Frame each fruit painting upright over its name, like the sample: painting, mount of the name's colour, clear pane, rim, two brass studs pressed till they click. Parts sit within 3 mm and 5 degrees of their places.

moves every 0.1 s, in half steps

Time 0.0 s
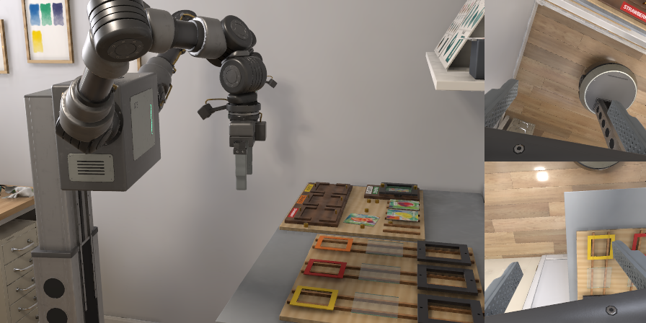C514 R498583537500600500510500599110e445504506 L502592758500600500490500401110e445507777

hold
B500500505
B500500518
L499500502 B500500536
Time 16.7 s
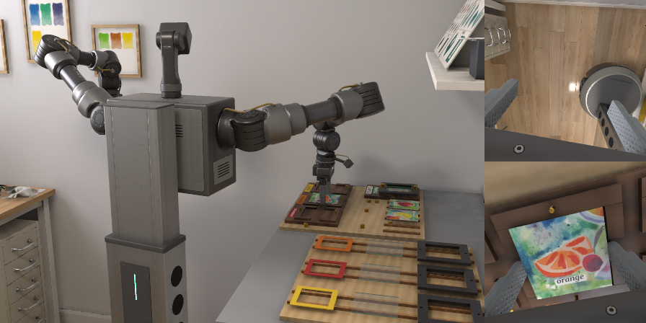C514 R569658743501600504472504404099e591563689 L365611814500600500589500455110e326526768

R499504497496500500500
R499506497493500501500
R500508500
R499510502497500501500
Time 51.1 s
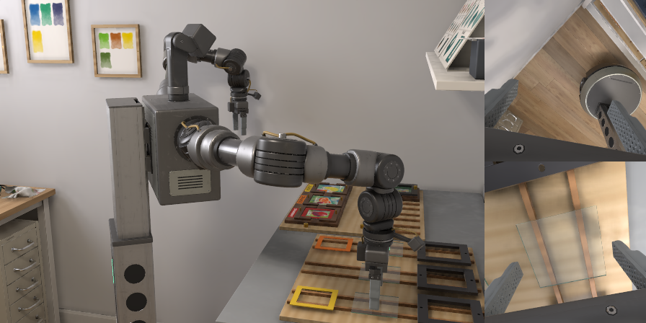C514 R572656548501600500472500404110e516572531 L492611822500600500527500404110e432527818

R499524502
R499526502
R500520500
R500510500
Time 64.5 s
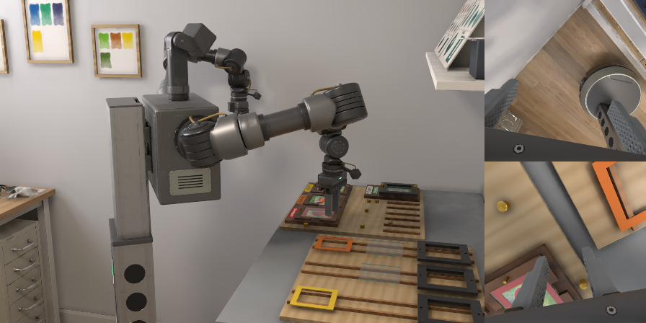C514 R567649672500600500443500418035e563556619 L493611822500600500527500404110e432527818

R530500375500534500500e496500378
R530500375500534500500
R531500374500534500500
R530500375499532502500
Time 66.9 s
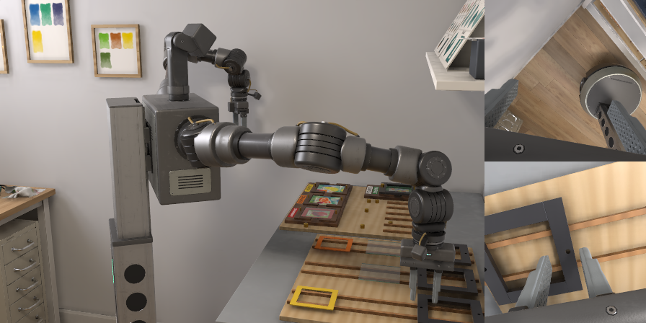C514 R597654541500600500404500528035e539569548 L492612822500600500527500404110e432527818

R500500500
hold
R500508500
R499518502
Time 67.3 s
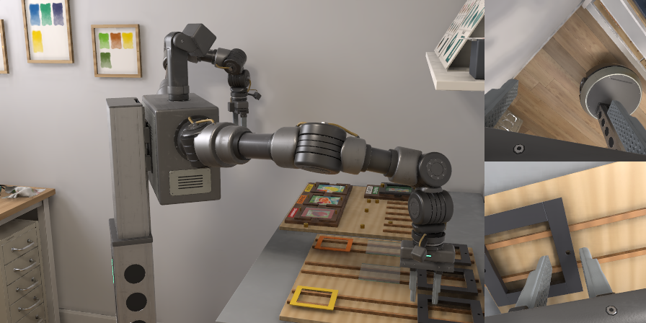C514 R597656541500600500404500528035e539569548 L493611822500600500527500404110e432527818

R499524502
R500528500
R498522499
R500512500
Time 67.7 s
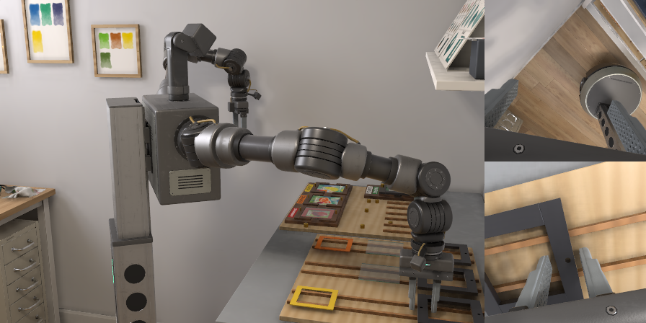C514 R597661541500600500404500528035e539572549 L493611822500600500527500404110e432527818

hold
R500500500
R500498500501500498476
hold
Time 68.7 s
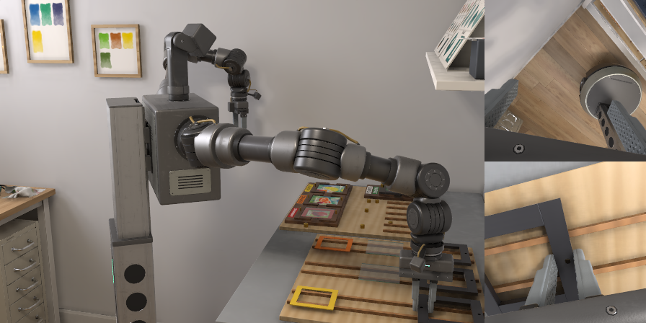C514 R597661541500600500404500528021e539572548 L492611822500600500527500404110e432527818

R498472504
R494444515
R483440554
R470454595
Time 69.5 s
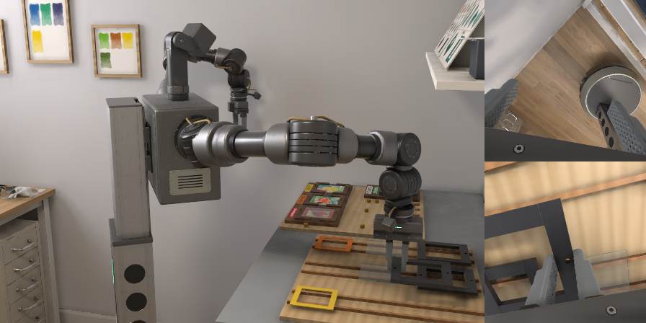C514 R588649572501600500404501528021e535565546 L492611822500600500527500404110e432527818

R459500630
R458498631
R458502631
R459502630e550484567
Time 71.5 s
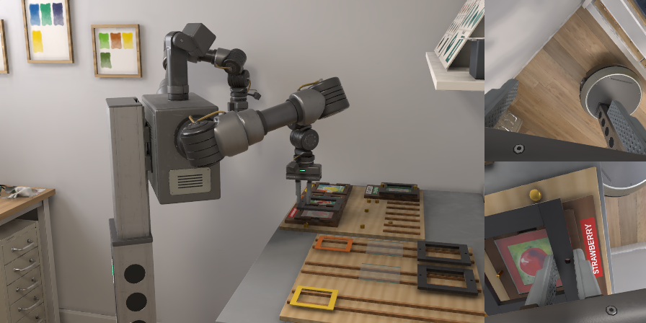C514 R546650706500600500404500528021e556556651 L492612822500600500527500404110e432527818

R493520526
hold
R501500498500500500500
hold
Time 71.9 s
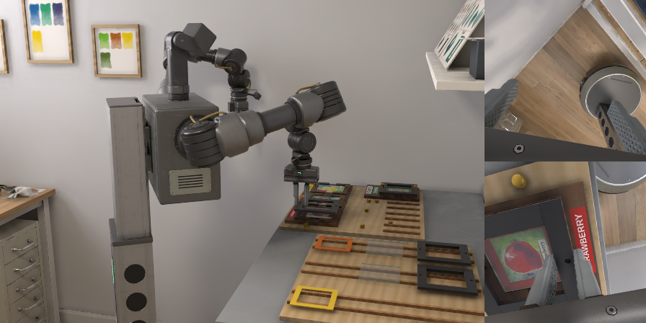C514 R545653709500600500404500528021e555558654 L493611822500600500527500404110e432527818

hold
R499506497
R499510497501500498500
R501510498
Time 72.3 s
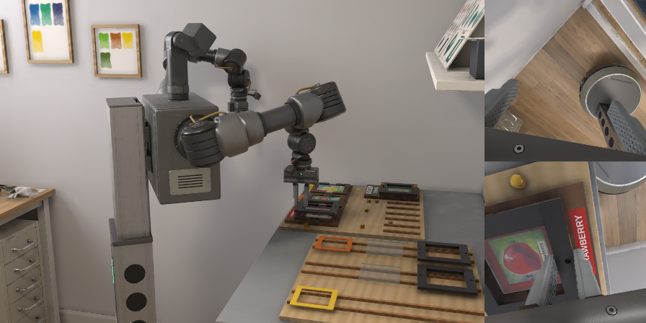C514 R545654709501600500404500528021e555559654 L492612822500600500527500404110e432527818

R501508498
R500508500
R500510500
R500512500
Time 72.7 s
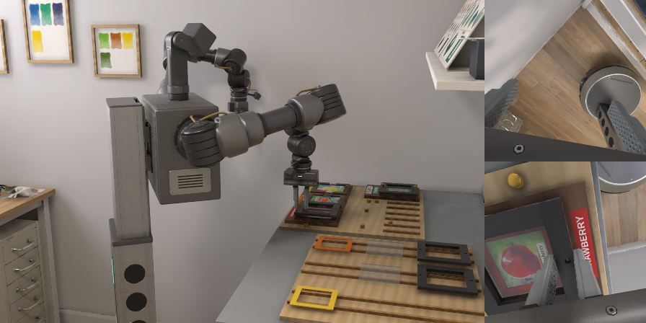C514 R545656709501600500404501528021e556561655 L492612822500600500527500404110e432527818

R498512499
R498510499
R500506500
hold
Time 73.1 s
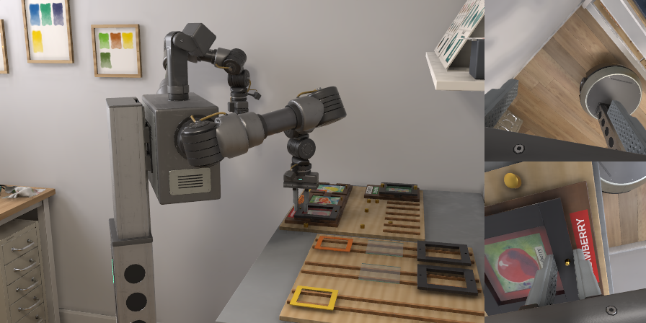C514 R545658709501600500404501528021e556562655 L492611822500600500527500404110e432527818

hold
R500502500500500500510
R500502500500500500509
hold
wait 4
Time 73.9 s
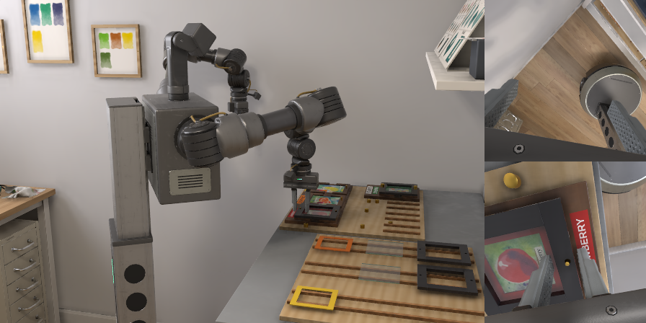C514 R545658709501600500404501528030e556562655 L492612822500600500527500404110e432527818

hold
hold
hold
R501476498
R501454489500498500494
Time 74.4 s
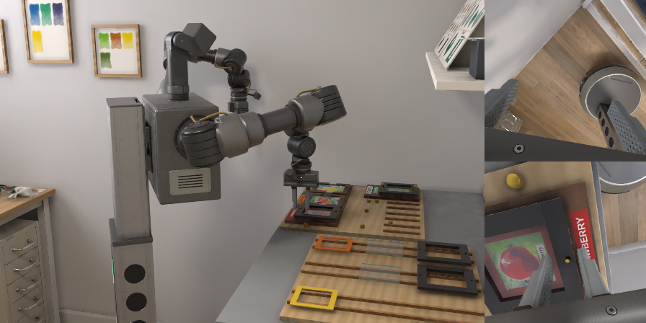C514 R545655709501600501404501528030e556561655 L493612822500600500527500404110e432527818

R503452456500494500500e508456455
R504468419500492500500e519462426
R507486397499490502500
R507502397499490502500
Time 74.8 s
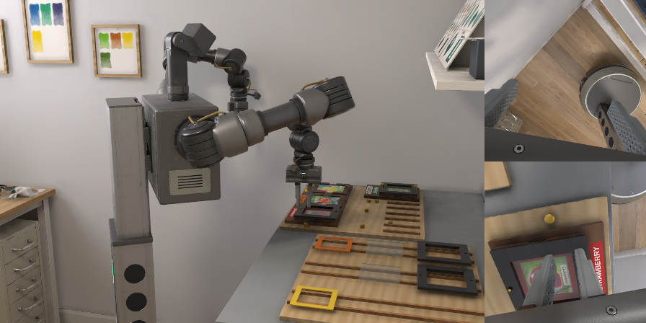C514 R546649692501600500402500521024e559554641 L492611822500600500527500404110e432527818

R506524424499492502500
R502536458
R499526484
R500510496498498499500
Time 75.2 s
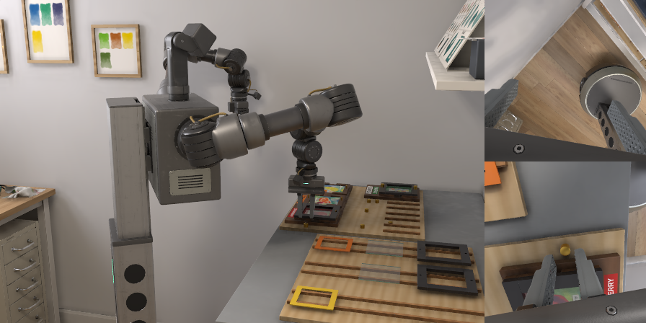C514 R546655684500600500402500519024e562558631 L493612822500600500527500404110e432527818

hold
R498500499500500500500
hold
R501504503
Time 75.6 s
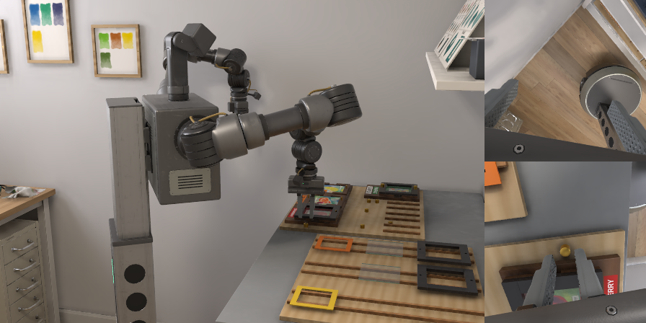C514 R546655684500600500402500518024e562558632 L492611822500600500527500404110e432527818

R501510503
R499530502
R500544500
R500536500
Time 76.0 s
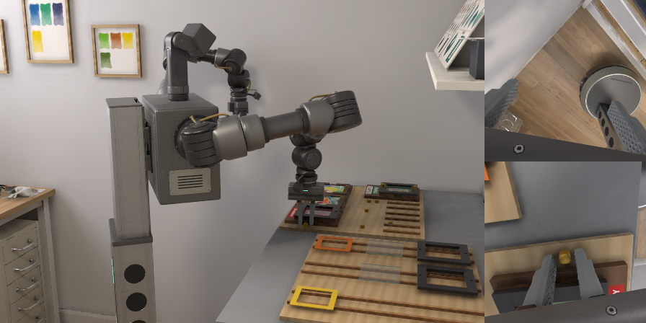C514 R546662684500600500402500518024e563563633 L492612822500600500527500404110e432527818

R500514500
R500502500
hold
R500500500500500500476
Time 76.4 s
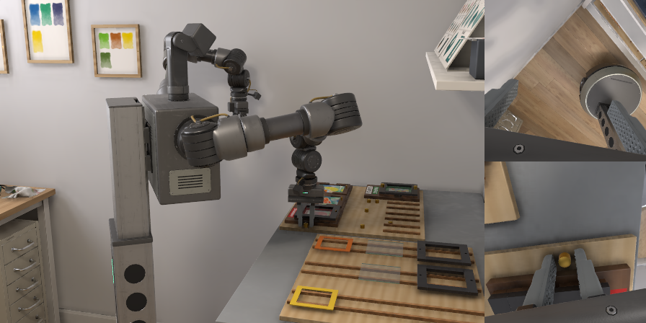C514 R546662684500600500402500518024e563564633 L492611822500600500527500404110e432527818

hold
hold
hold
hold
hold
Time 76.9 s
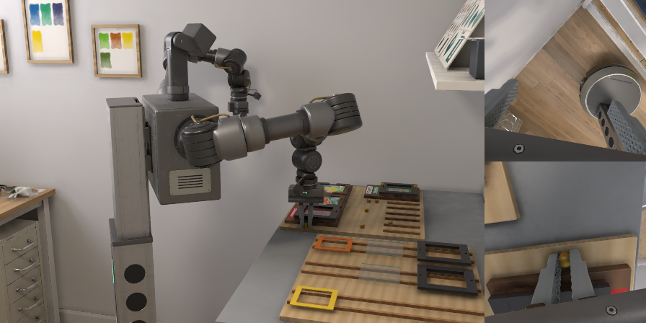C514 R546662684500600500402500518013e563564633 L492612822500600500527500404110e432527818

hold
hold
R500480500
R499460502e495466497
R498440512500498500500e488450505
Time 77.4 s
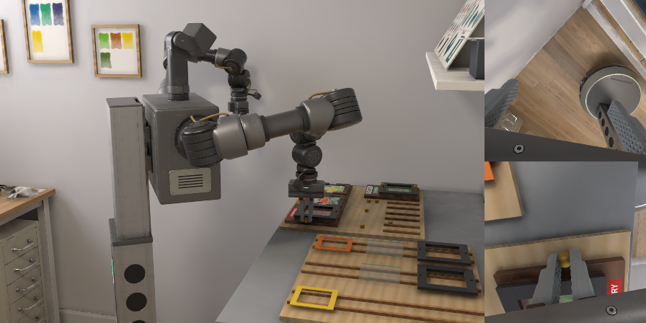C514 R546657685500600500402500518013e563561633 L493611822500600500527500404110e432527818

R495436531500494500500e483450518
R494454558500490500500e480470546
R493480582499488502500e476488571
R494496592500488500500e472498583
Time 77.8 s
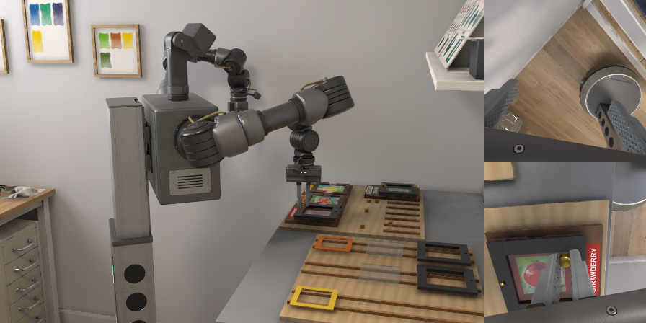C514 R545649696500600500401500512013e559554642 L492611822500600500527500404110e432527818

R494502588500490500500
R494508567500492500500
R496514541503494499500
R498512517
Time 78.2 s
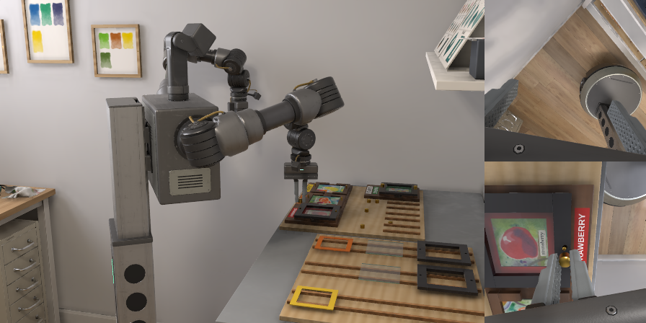C514 R544651711500600500400500505013e554556655 L492612822500600500527500404110e432527818

hold
R500500500500500500500
hold
hold
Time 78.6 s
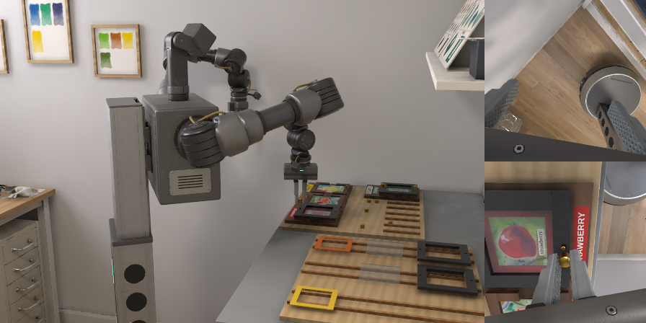C514 R544651711500600500400500505013e554556656 L492612822500600500527500404110e432527818

R501506494
R502514488
R501514489
R500510496
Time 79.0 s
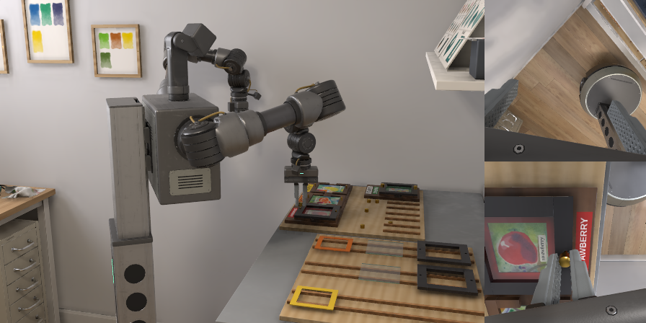C514 R544653709500600500400500505013e555558655 L493611822500600500527500404110e432527818

R498506499
R497506501
R500506500
R501506498
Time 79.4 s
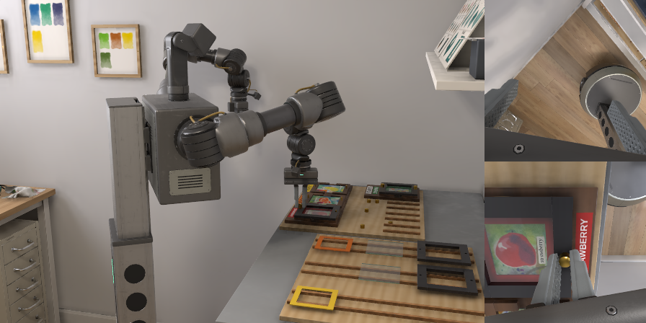C514 R544655710500600500400500505013e555559655 L492612822500600500527500404110e432527818

R501504498
R500502500
hold
hold
R498500499500500500510
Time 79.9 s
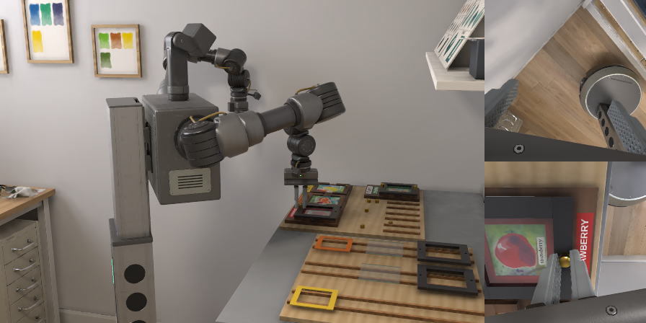C514 R544655710500600500400500505013e555559655 L492612822500600500527500404110e432527818

R500500500500500500508
hold
hold
R498496499
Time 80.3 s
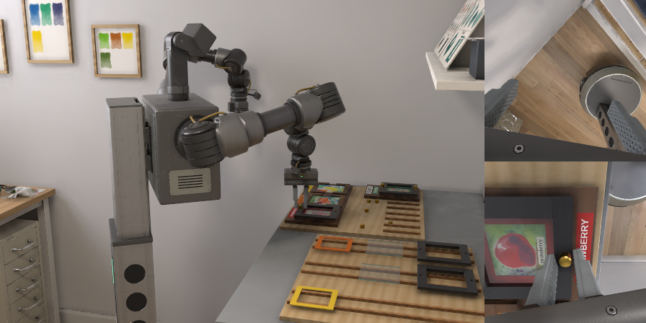C514 R544655710500600500400500505021e555559655 L492612822500600500527500404110e432527818

R498484499
R501472498
R501480498
hold
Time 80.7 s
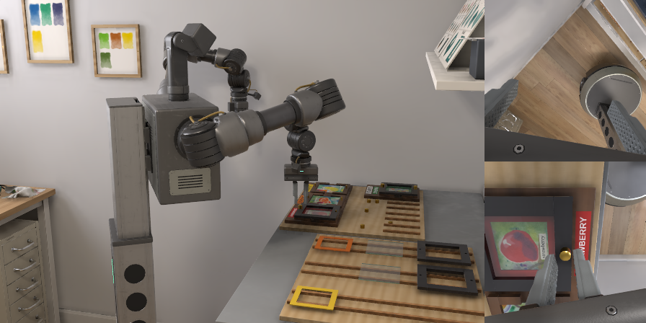C514 R544651709500600500400500505021e555557654 L492611822500600500527500404110e432527818

R500502500
R500502500500500500479
hold
hold
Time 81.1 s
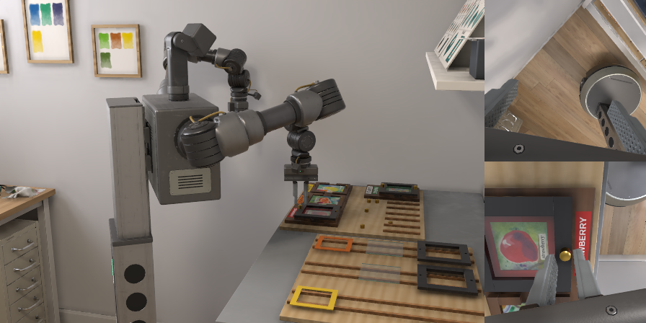C514 R544652710500600500400500505021e555557654 L493612822500600500527500404110e432527818

hold
hold
hold
R500504500
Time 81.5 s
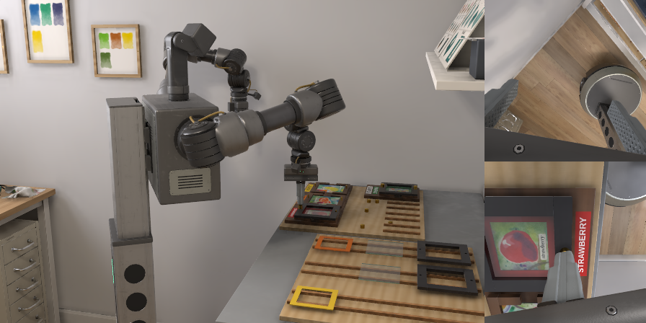C514 R544652710500600500400500505000e555557654 L492612822500600500527500404110e432527818

R500510500
R501516498
R501518498
R501526498
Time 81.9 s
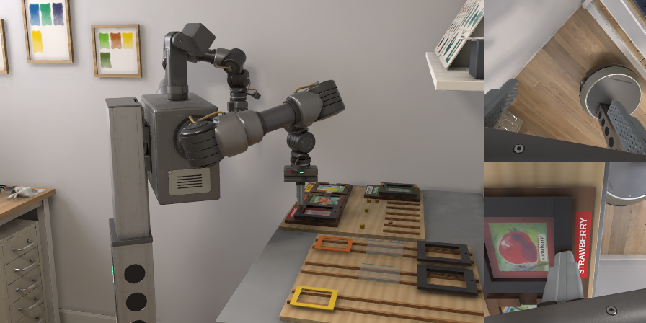C514 R544653710500600501400500505000e555558655 L492611822500600500527500404110e432527818

R501532498
R501534498
hold
hold
R500506496499498502500e497494501
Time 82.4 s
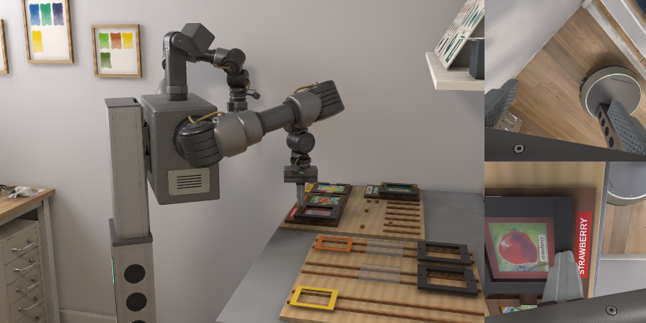C514 R544653710501600501400501505000e555558655 L492611822500600500527500404110e432527818

R500482487499494502540
R507474445499480502540
R511476402500466500540
R513488376500458500540
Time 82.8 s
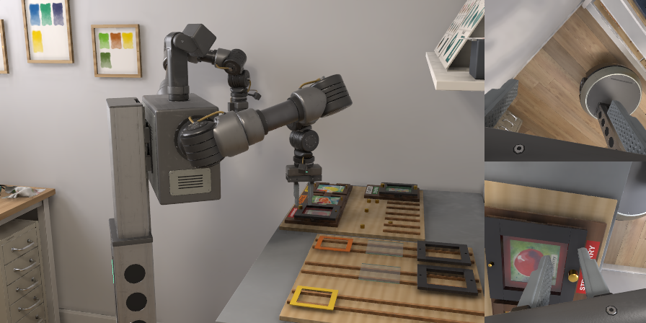C514 R546649696500600500401500487039e558553644 L492612822500600500527500404110e432527818

R516496371500456500540e523480388
R519500374500456500540e516480384
R518500376500456500540
R513500376497458501535
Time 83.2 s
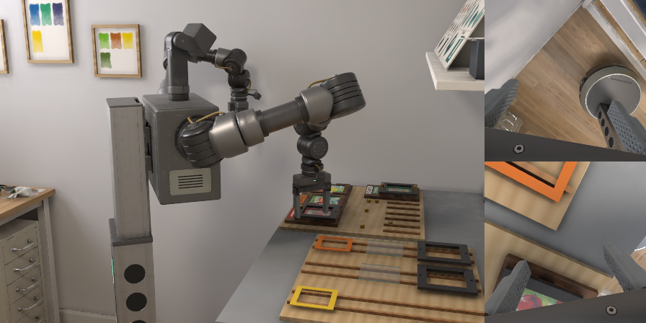C514 R550649668500600501410501456097e562550619 L493612822500600500527500404110e432527818

R514500374497456501500
R516500375500456500500
R517502373500458500500e476502370
R516500375498458499500e465502373
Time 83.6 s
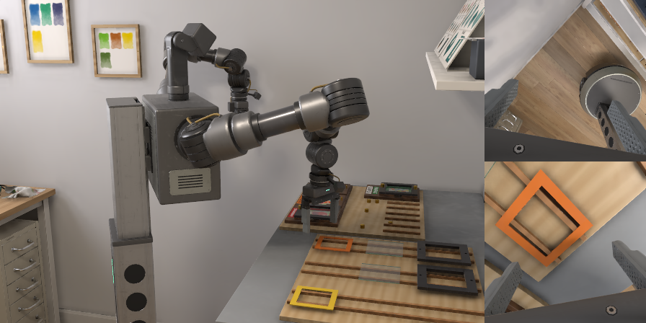C514 R553649641500600501429501430110e559550591 L493611822500600500527500404110e432527818

R515500377498456499500e456508373
R514500374499456502500e446516372
R514500374499456502500e437522376
R516500375498456499500e429524386
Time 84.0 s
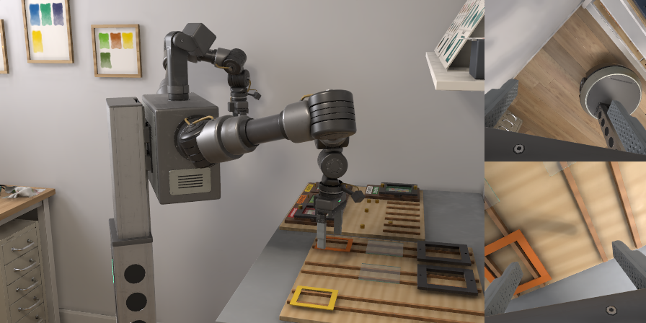C514 R556649614499600501455500411110e547554563 L492612822500600500527500404110e432527818

R516500375498456499500e423528394
R516500375498456499500e420534403
R515500381498458499500e423534419
R514500401498466499500
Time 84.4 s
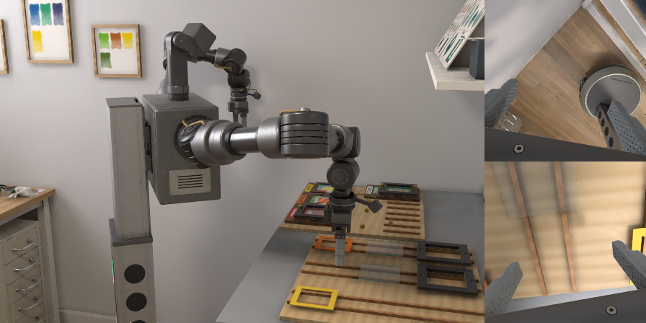C514 R559649589500600501484500401110e530561542 L492611822500600500527500404110e432527818

R510500426498474499500
R507500461498486499500
R504498488
hold
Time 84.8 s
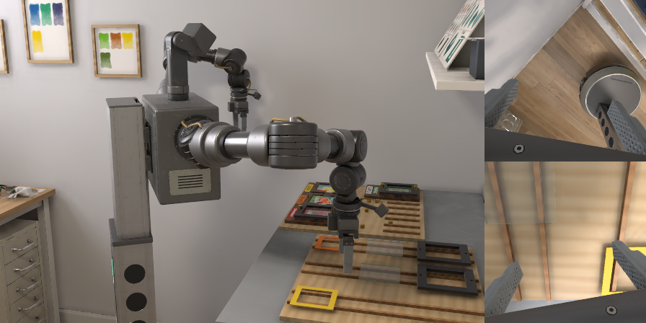C514 R560649582500600500493500400110e523565536 L492611822500600500527500404110e432527818

hold
hold
hold
B500500495
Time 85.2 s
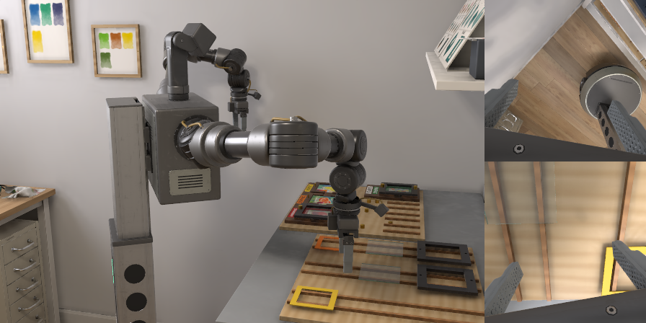C514 R560649582500600500493500400110e524564537 L493611822500600500527500404110e432527818

B500500481
R498500499 B500500463
L504498497 B500500449
R500502496 B500500444
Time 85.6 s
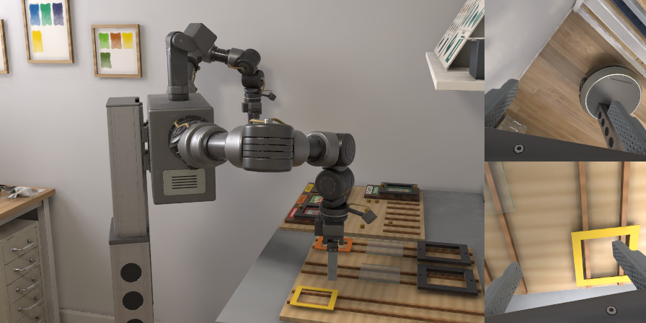C514 R549649568500600500481500402110e510564529 L510611815500600500516500401110e446527818

R500502496 L502498496 B500500449
B500500462
B500500481
R502496505 L497502505
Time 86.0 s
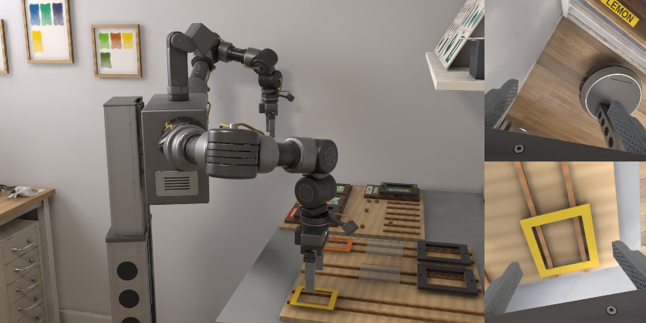C514 R538649557500600500472500404110e493565521 L523611807500600500507500400110e463526816

L495502504
hold
hold
hold
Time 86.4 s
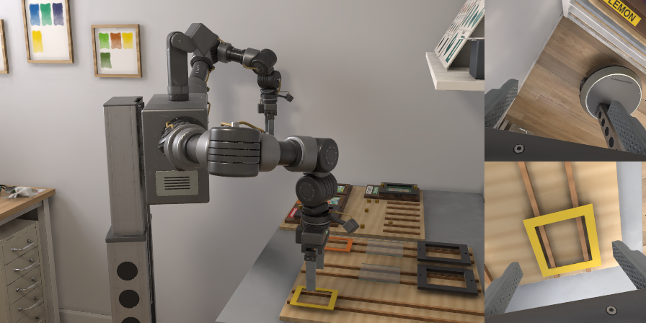C514 R539649558500600500472500404110e493564522 L522611807500600500507500400110e462527816

R500526500
R499550502
R499550502
R500538500
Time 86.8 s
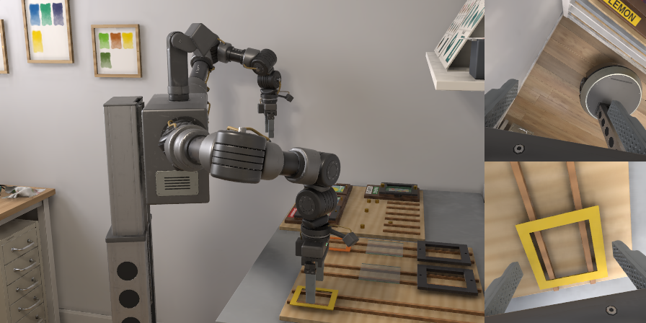C514 R539658558500600500472500404110e495567522 L522612807500600500507500400110e462527816

R500526500
R500518500e501516498
R500510500
hold
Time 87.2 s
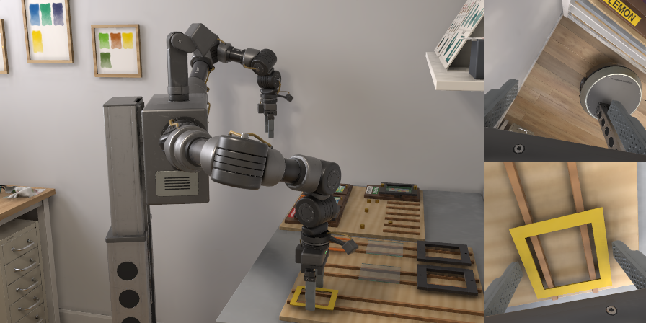C514 R539661558500600500472500404110e496570522 L522611807500600500507500400110e462527816

R500500500
R498500499500500500485
hold
R500500500
hold
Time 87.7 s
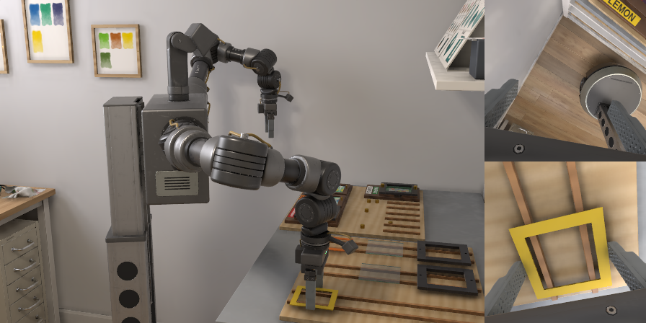C514 R539661558500600500472500404099e496570522 L522611807500600500507500400110e462527816

hold
hold
R501476503500504500500
R507452508500508500500
